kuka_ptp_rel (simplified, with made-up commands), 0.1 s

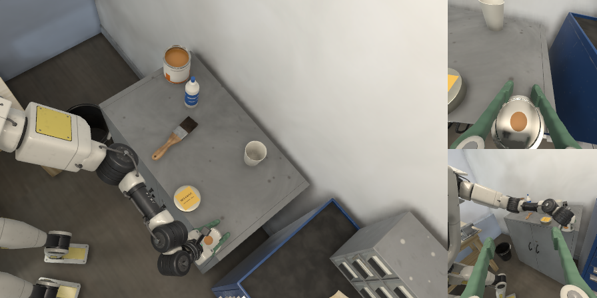R joints 33 69 -3 139 -41 26 -107, 390 -170 270, 12 96 -24, 99 -14 -4, 124. L joints 80 5 -62 66 -30 -98 -59, 752 164 20, 56 56 -61, 70 -71 0, 40. Torso joints 472. Camera 630 -62 1309, 7 38 -92, 99 10 12

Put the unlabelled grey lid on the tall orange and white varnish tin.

R: PTP_REL {A1 0.06, A2 -0.02, A3 -0.05, A4 0.02, A5 -0.02, A6 -0.04, A7 0.02}
L: PTP_REL {A1 -0.08, A2 0.03, A3 0.03, A4 0.17, A5 -0.03, A6 -0.11, A7 0.03}
